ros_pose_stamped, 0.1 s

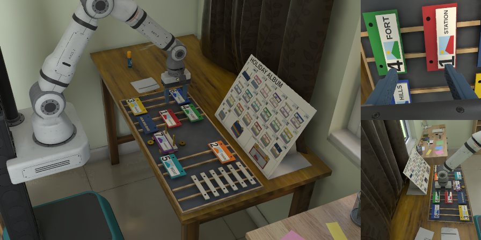R 561 -8 89, -1 -1 -100, -100 2 0, 67. Camera -32 -1389 1112, 32 73 -60, 92 -40 1
pose: {position: {x: 0.5612, y: -0.0078, z: 0.0891}, orientation: {x: 0.702, y: -0.712, z: 0.001, w: 0.004}}
gripper: {position: 0.0671}

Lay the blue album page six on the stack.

pose: {position: {x: 0.5880, y: 0.0396, z: 0.0787}, orientation: {x: 0.702, y: -0.712, z: 0.000, w: 0.001}}
